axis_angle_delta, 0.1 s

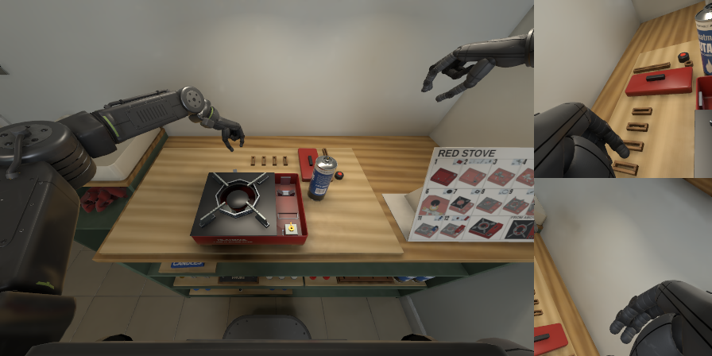R 524 -360 407, 26 16 -95, 81 51 30, 20, tips 13 23 104, 20 56 106, 5 56 105, -8 34 56, -18 33 50. L 629 105 178, -17 -15 -97, -67 75 0, 14, tips 12 -20 104, 13 -58 105, 6 -36 62, -8 -34 55, -18 -33 50. Base. Head 0 48. Camera 134 -1 566, 67 0 -74, 0 -100 0

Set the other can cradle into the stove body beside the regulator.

right position: -0.1 0.0 0.0; gripper: 1.9; thumb: 0.0 0.0 0.0; middle: 0.0 0.0 0.0; ring: 0.0 0.0 0.0; little: 0.0 0.0 0.0
left position: -1.3 1.1 -5.6; rotation: 0.00 -0.05 -1.00 17.5; gripper: 1.4; thumb: 0.0 0.0 0.0; index: 0.0 0.1 0.0; middle: 0.0 0.0 0.0; ring: 0.0 0.0 0.0; little: 0.0 0.0 0.0
base: 0.0 0.0 0.0
